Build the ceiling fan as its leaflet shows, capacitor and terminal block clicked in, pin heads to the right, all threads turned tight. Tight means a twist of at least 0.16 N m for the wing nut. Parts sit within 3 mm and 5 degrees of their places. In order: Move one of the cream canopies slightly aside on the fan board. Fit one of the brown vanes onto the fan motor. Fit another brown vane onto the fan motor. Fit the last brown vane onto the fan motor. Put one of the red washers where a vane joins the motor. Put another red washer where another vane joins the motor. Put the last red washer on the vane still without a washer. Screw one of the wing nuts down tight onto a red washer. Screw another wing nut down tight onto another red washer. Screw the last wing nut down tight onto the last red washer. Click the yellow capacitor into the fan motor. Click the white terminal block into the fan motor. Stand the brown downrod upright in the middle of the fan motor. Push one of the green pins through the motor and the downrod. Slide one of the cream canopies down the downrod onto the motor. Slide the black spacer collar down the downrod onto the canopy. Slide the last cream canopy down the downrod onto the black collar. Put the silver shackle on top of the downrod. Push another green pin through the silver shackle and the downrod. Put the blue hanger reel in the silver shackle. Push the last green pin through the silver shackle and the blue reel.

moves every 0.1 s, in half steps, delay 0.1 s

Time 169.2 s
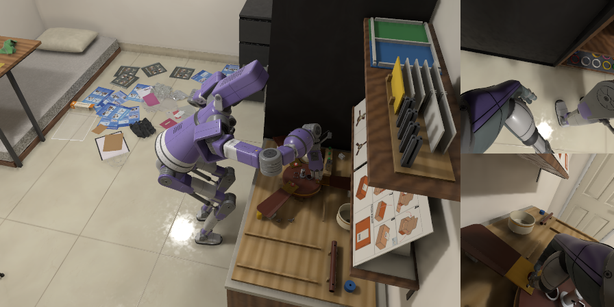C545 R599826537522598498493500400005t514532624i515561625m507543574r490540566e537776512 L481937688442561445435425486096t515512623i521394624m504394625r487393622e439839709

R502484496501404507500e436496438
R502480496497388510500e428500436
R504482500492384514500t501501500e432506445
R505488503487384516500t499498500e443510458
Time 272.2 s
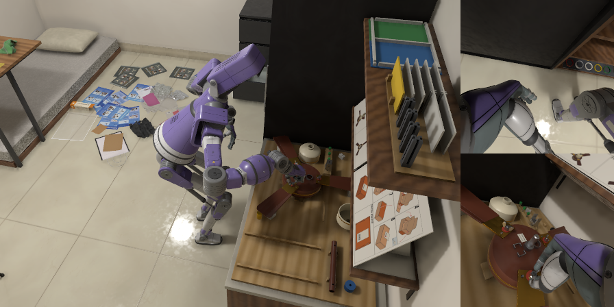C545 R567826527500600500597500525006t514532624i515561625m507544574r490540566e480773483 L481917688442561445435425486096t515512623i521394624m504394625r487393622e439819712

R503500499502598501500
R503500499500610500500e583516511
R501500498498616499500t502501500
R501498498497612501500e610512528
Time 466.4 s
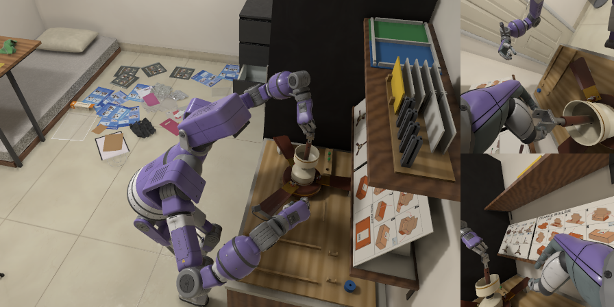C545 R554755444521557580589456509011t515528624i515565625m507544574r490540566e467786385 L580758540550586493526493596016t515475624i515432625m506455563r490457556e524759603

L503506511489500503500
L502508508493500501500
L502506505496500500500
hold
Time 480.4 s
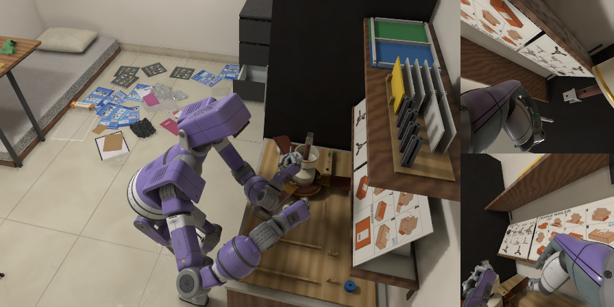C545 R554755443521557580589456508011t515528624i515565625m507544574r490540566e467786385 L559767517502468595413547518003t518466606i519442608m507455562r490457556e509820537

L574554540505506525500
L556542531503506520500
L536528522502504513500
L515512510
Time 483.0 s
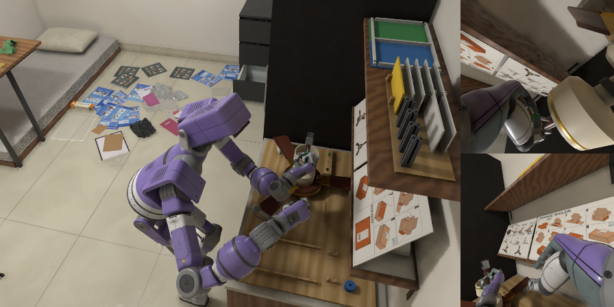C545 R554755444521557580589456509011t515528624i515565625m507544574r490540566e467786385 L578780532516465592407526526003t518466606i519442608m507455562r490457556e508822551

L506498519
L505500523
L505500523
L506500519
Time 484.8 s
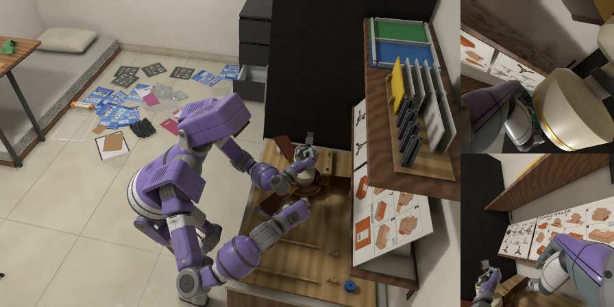C545 R554755444521557580589456509011t515528624i515565625m507544574r490540566e467786385 L580780540516465592407526526006t518469606i518440608m507455562r490457556e507822557

Lt500503500i499495499m500501505r500501505
Lt500501500m500501506r500503506
Lm500500506r500502506
Lm500500506r500501505
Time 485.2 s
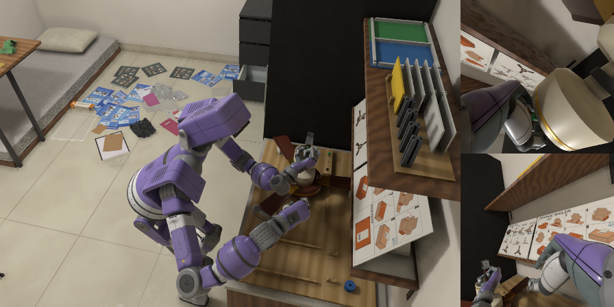C545 R554755444521557580589456509011t515528624i515565625m507544574r490540566e467786385 L580780540516465592407526526011t518472606i518435607m507456568r490459561e507822557

Lm500500505r500500504
hold
hold
R500510496488496500500t500494500i500507500 L497504480m500500501
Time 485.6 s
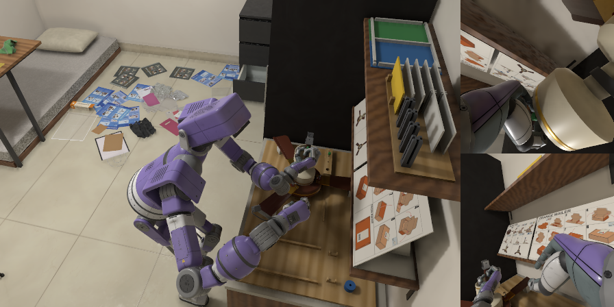C545 R554755444521557580589456509011t515528624i515565625m507544574r490540566e467786385 L580780540516465592407526526011t518472606i517435607m507456573r490460566e507822557

R502522492477492501500t500488500i500512500 L492500464497500501500
R504530489470490500500t500486500i500514500 L489472462487502502500e514496458
R504534489469488499500 L489438474474502506500e524488447
R507536488469488499500 L494410494459504509500e535476432
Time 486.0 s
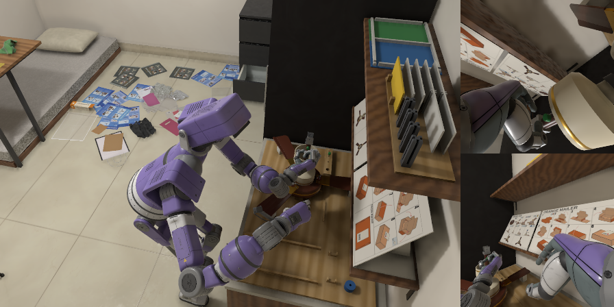C545 R554760441517570570588458521030t515516624i515578625m507544574r490540566e469784385 L579776534517471594407526525011t518472606i517435607m507456574r490460566e509822552

R509538487470490497500 L502396517449506511500e543462425
R514538487471490495500 L515408540445508513500e548454433
R516538488472490496500 L526434553447510514500e546452450
R516538488472490496500 L530464557453510511500e536460472
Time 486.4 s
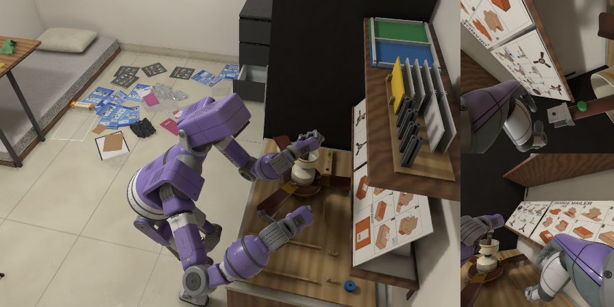C545 R557769438513583554585462537034t515513624i515580625m507544574r490540566e472782385 L581758539522510597405526519011t518472606i517435607m507456574r490460566e518814537

R518538487472490494500 L530486557461508509500
R521542486472490494500 L531502560466508509500
R525544484470490493500 L534514564467508507500e522484526
R529550484468490492500 L536532572466510509500e520494556
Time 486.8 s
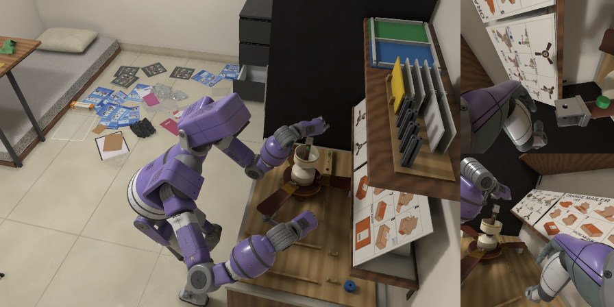C545 R561778434514592537580468551034t515513624i515580625m507544574r490540566e476782387 L587757551526540588405525517011t518472606i517435607m507456574r490460566e524807533

R537560482467488489500 L540548585465512510500e514498583
R548570478462484486500 L535560590466512511500e500508596
R558582472457484483500 L529572589469512511500e485518578
R565588469456484481500 L523580583474512511500
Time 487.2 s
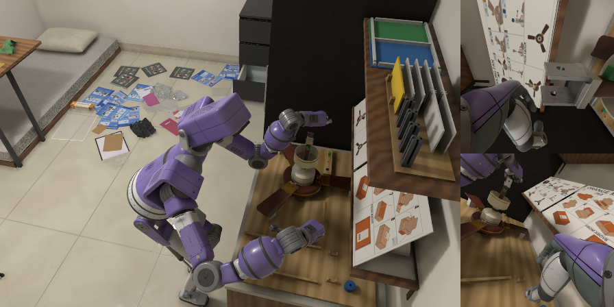C545 R570792429520597513571476567034t515513624i515580625m507544574r490540566e480783389 L595769569529562573404522519011t518472606i517435607m507456574r490460566e527806549

R566590467459484480500 L517586578476512510500
R567586468462484477500 L506590572481512510500
R571586470465486476500 L499594570484510509500
R571584470469488478500 L490596565488510509500
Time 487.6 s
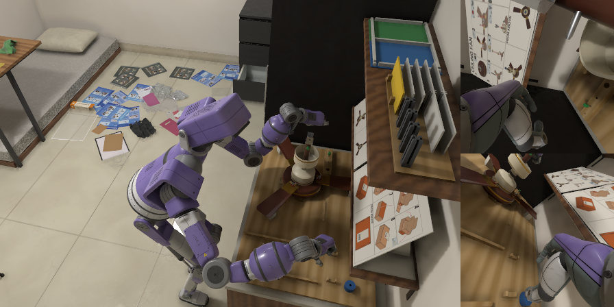C545 R585811421535593488559488580034t515513624i515580625m507544574r490540566e486788395 L598788585529575559405518524011t518472606i517435607m507456574r490460566e520813559

R571582470470488479500 L482596558491510509500
R567576473473488478500 L475592550493508508500
R562568474477490480500 L472584544494508506500e445530513
R548552478482494483500 L477564533
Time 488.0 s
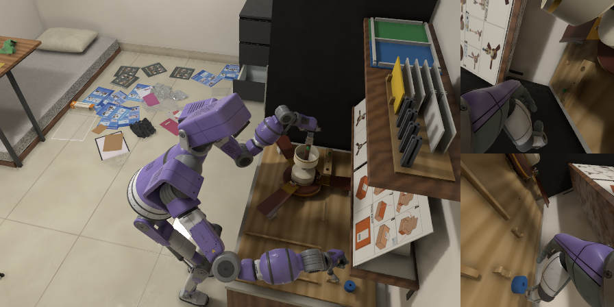C545 R601828415550582474550497587034t515513624i515580625m507544574r490540566e493792403 L593809597528581552405514529011t518472606i517435607m507456574r490460566e508820565

R533534486488496489500 L485542519498504504500
R515518492494498494500 L493522510
R505506498
hold
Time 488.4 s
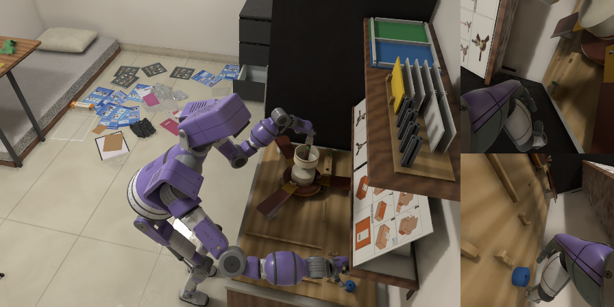C545 R607834412556577469547501588034t515513624i515580625m507544574r490540566e498793408 L590817601528582550406513531011t518472606i517435607m507456574r490460566e501824567

hold
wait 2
R501498498
hold
hold
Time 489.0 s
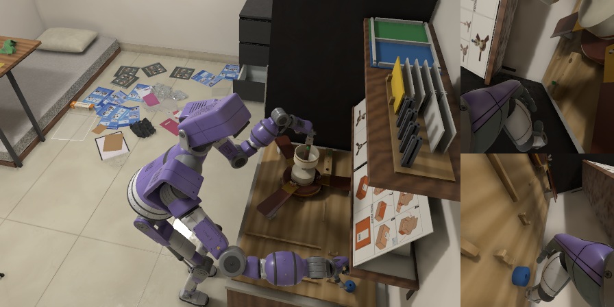C545 R607834412556577469547501588034t515513624i515580625m507544574r490540566e498794408 L590817601528582550406513531011t518472606i517435607m507456574r490460566e501824567

hold
R505514498
R509530496
R512536495
R512532495
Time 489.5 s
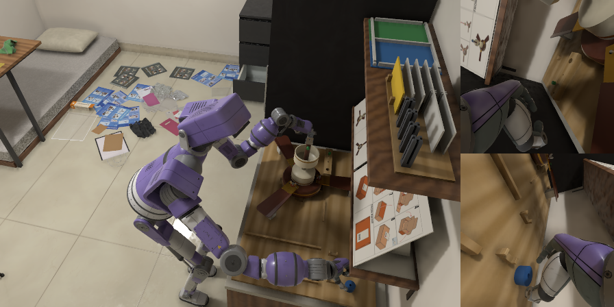C545 R608837412556577469547500588034t515513624i515580625m507544574r490540566e499794410 L590817601528582550406513531011t518472606i517435607m507456574r490460566e501824567

R510528494
R507522495
R504514497
hold
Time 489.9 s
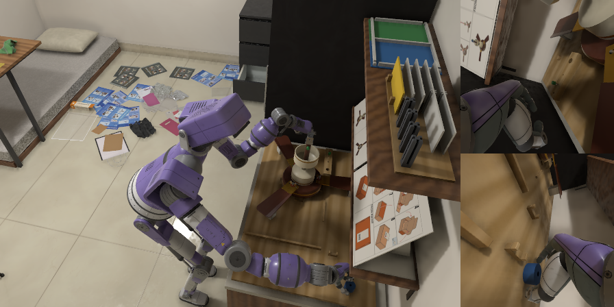C545 R610843411556577469547500588034t515513624i515580625m507544574r490540566e503794415 L590817601528582550406513531011t518472606i517435607m507456574r490460566e501824567

hold
hold
Rt500506500i500495500
hold
Ri500495500
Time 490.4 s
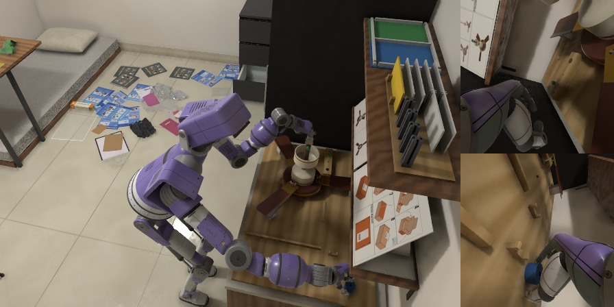C545 R610844410556577469547500588033t515514624i515579625m507544574r490540566e503794415 L590817601528582550406513531011t518472606i517435607m507456574r490460566e501824567

Rt500504500i500495500
Ri500495500
Rt500503500i500495500
Rt500499500i500499500
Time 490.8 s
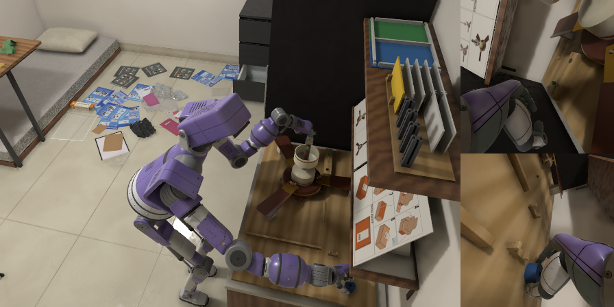C545 R610844410556577469547500588024t515520624i515573626m507544574r490540566e503794415 L590817601528582550406513531011t518472606i517435607m507456574r490460566e501824567

Rt501504500i501495499m500500499
Rt501509499i501491498m500500497r500500497
Rt501512498i501489497
Ri501490498m500500497r500500497
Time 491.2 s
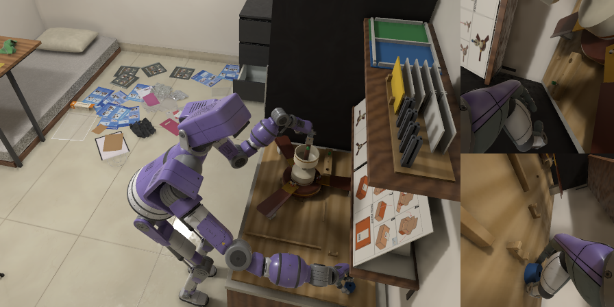C545 R610844410556577469547500588022t515520624i515571625m507544572r490540564e503794415 L590817601528582550406513531011t518472606i517435607m507456574r490460566e501824567

Rt501512498i501489498m500500497r500500497
Rm500500497
Rm500500497r500500497
Rm500500497r500501497
R496488503
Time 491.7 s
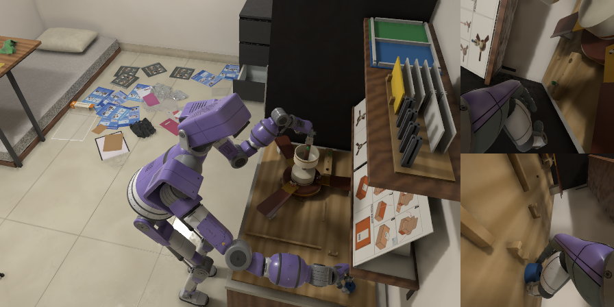C545 R610844410556577469547500588021t515521624i515571625m507544568r490540560e503794415 L590817601528582550406513531011t518472606i517435607m507456574r490460566e501824567

R490466506502500501500m500500497r500501498
R476444519509502505500 L498500499
R455432537520506513500t500511498m500500497r500501498
R440424552528510520500e459490450
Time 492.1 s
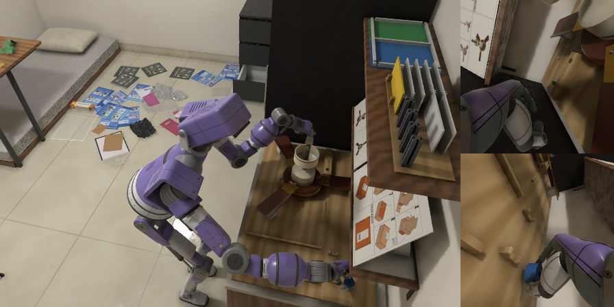C545 R608837412555578471548499588021t515521624i515571625m507544565r490542557e499794410 L590817601528582550406513531011t518472606i517435607m507456574r490460566e501824567

R433418557534510525500
R434418558538512527500
R438414560538514530500
R440412561537514532500
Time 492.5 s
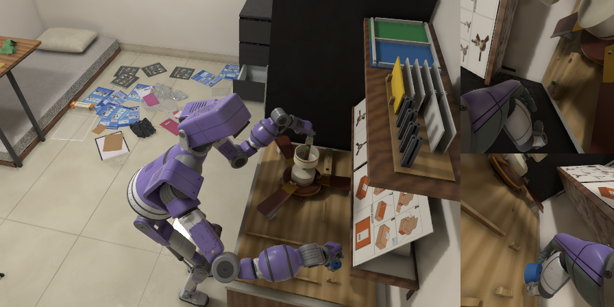C545 R594821424539591486556488582021t515521624i515571625m507544563r490542556e492791401 L590817601528582550406513531011t518472606i517435607m507456574r490460566e501824566

R445408559538514534500
R449408561537516536500
R453408561537518536500
R457406566537520536500
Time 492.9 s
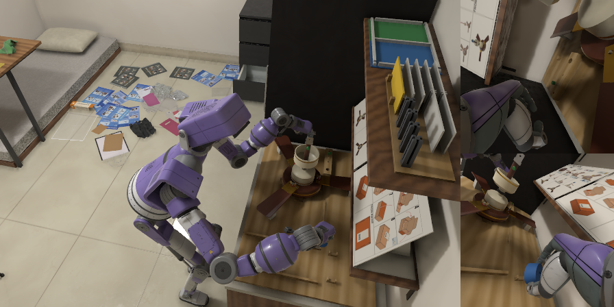C545 R580803438515598509568483571021t515521624i515571625m507544563r490542556e492787399 L590817601528582550406513531011t518472606i517435607m507456574r490460566e501824566

R465408568537522536500e526470507
R471412571535522535500
R477424572531522531500
R484436567527522526500
